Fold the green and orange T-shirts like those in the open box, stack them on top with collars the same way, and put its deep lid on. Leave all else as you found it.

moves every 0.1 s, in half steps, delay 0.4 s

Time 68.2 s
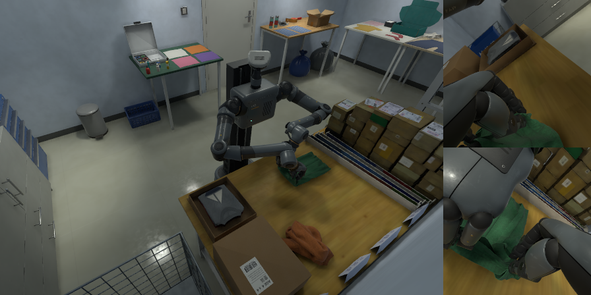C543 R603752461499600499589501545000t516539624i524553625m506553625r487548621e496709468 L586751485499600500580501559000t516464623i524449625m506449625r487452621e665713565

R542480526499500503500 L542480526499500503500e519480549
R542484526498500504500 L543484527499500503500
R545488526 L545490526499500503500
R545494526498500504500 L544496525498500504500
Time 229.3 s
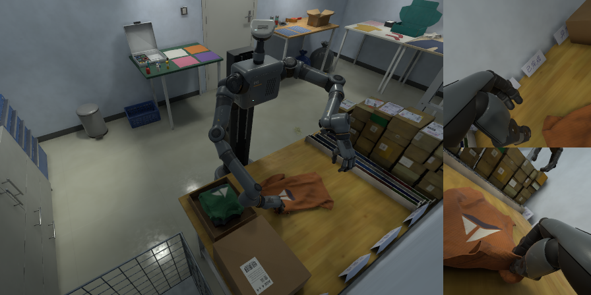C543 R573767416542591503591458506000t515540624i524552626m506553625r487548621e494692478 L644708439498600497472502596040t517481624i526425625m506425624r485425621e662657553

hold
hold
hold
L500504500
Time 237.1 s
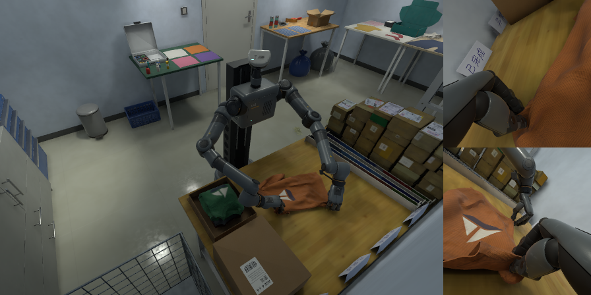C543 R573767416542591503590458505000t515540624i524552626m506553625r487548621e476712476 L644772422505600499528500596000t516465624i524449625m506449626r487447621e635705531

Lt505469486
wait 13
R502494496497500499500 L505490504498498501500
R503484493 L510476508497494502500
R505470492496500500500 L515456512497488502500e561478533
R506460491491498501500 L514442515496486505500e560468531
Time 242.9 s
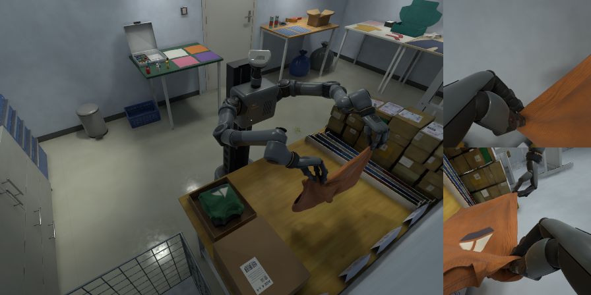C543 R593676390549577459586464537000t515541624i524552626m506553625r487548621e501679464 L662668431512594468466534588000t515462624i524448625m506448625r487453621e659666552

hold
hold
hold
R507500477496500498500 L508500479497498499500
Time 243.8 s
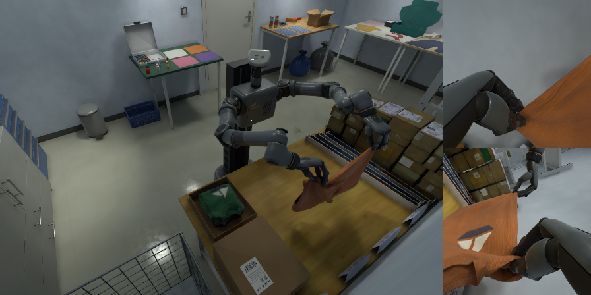C543 R594675387550575458585464538000t515541624i524552626m506553625r487548621e503679464 L663668428513594467465535587000t515462624i524448625m506448625r487453621e658666550

R486524511496496493500 L488524515502492496500
R474532533503492493500 L474530538508492497500
R464538548507490493500e408554501 L468538551512492500500
R463542558510490494500e405548510 L465542557513492501500
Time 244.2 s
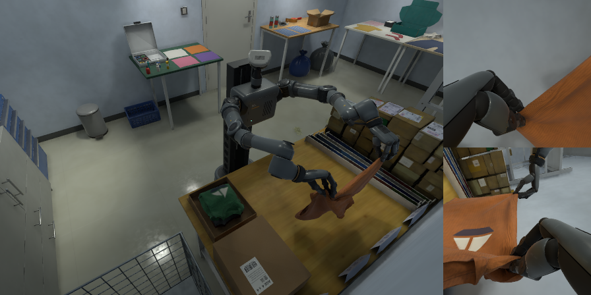C543 R598679375555568451583464543000t515541624i524552626m506553625r487548621e519675465 L667672416517592464465539585000t515462624i524448625m506448625r487453621e650666541

R466542559510492496500 L467542556513490501500
R469540552508494497500 L469540552513490501500
R471540549508494497500 L471540549513490501500
R470540547511494498500 L472542546513490501500e512502516
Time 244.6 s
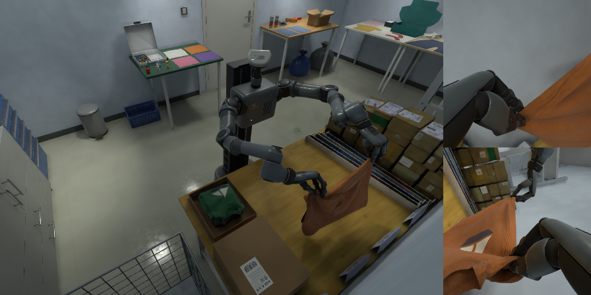C543 R592687383561566455579459546000t515541624i524552625m506553625r487548621e505686463 L662679424520594471460535585000t515462624i524448625m506448625r487453621e655669545

R470540547511496498500 L472542546513490501500e511498517
R470542547509496499500 L473540548513490501500
R472542546509494499500e452510525 L470540547513490501500
R472542546509494499500 L472542546511490503500
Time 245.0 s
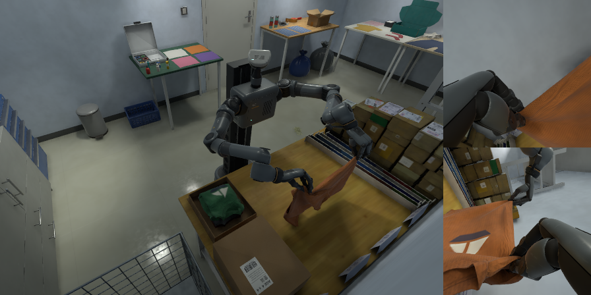C543 R585696394564567462576455547000t515541624i524552625m506553625r487548621e488694467 L655689436521596481453527584000t515462624i524448625m506448625r487453621e660670551

R472542546509496499500 L474544545511490503500
R472542546509496499500 L474542545513490501500
R472542546509494499500 L472540546512490500500
R472544546509494499500 L472542546512490500500
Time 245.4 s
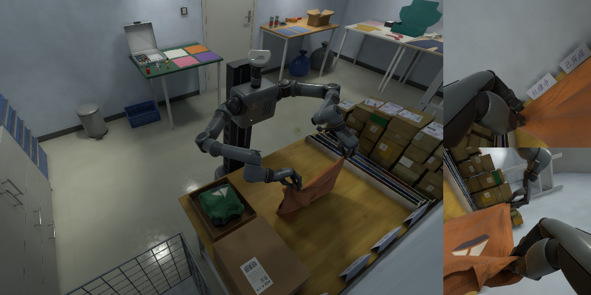C543 R579705405565569469574451546000t515540624i524552625m506553625r487548621e477698472 L648698446521597491447520582000t515462624i524448625m506448625r487453621e662671554

R474544545509494499500 L474544545513490501500
R474544545510496501500e470518528 L473544543511492503500
R474542545509496504500e471522530 L471544544511492503500e504508502
R474542545508496505500e474524530 L474542545512492504500e503508501
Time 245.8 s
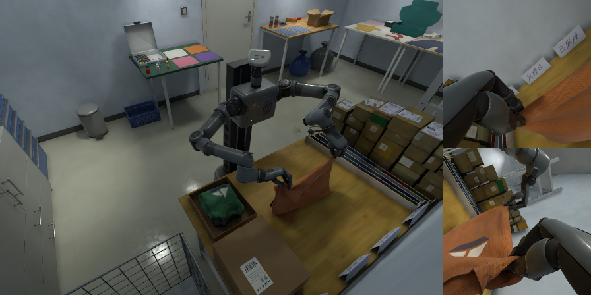C543 R573715415567570475572447545000t515540624i524552625m506553625r487548621e467700478 L642707456521598500440513579000t515462624i524448625m506448625r487453621e663673555

R474542545510498508500e474510530 L474540545510492505500e503510505
R475544546512500511500e472494527 L475542546510492505500
R475542546510500512500e472486527 L475544546510494505500
R475542546510498512500e474484526 L474544545511494507500
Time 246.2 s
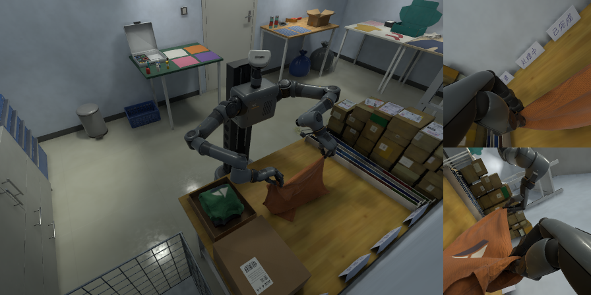C543 R566724425567572482571445544000t515540624i524552625m506553625r487548621e460704484 L636717466519598509435505576000t515462624i524448625m506448625r487453621e664676556

R474542545512498511500e480498524 L474542545511494507500
R474544545512498511500e479504527 L474544545510494505500
R475544544510500512500 L474544545510494505500e501508502
R475544544510500512500 L474546545511494507500e501496502
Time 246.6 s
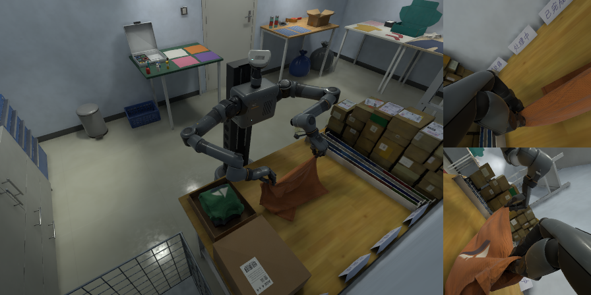C543 R560734435560579488576448540000t515540624i524552625m506553625r487548621e454704491 L630726477514597517431497572000t515462624i524448625m506448625r487453621e665679557

R475542544510500512500 L475544544509492506500e501494502
R476542541510498512500 L474544542509492506500e499510498
R477542538511498514500 L474546542510494505500
R479544539512498519500 L474548542509496506500
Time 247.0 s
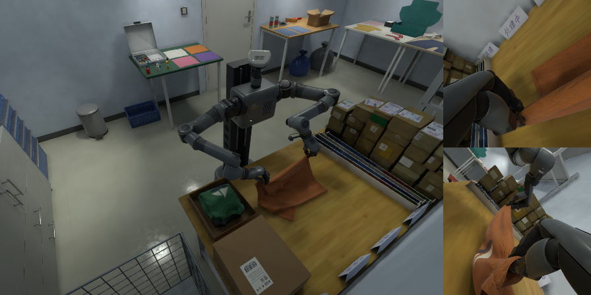C543 R554744445553585494580452536000t515540624i524552625m506553625r487548621e449703496 L624736487508596526428488569000t515462624i524448625m506448625r487453621e666682558

R481544538512498523500 L477548543510496508500
R482540535510498524500 L479548542508498509500
R484536531509498522500 L480544536507498507500
R486532527510498520500 L483538529506498506500
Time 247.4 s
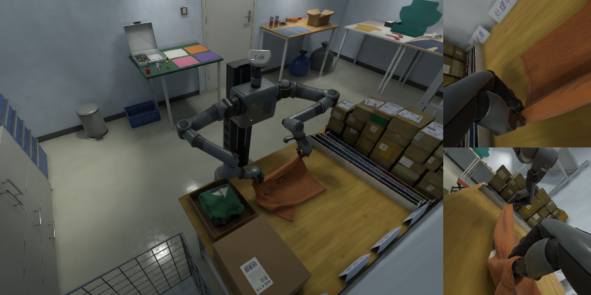C543 R548754454544590502584458533000t515540624i524552625m506553625r487548621e446699500 L618746496503595533425480564000t515462624i524448625m506448625r487453621e666684558

R488524519508498516500 L486530523505498504500
R491516513505498511500 L489522516
R497508507 L495510508501500502500
L499502503
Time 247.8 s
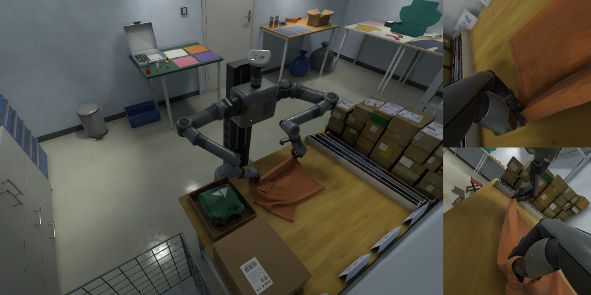C543 R544763462528596510590470532000t515540624i524552625m506553625r487548621e446694499 L613756505496593538426472561000t515462624i524448625m506448625r487453621e667690559

hold
hold
hold
hold
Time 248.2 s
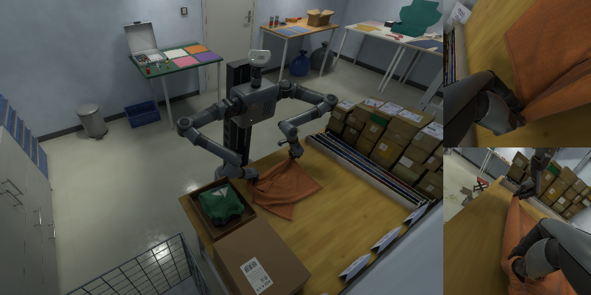C543 R542766464521597513592476532000t515540624i524552625m506553625r487548621e446693498 L611760508494592539426470560000t515462624i524448625m506448625r487453621e667693559

L502500499
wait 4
R500500500499500503500 L505500492496502498500
R501500497 L511502484492504498500
R503502493497500502500 L516506476489506497500
R505504492495500503500 L520510471486508497500e504494507
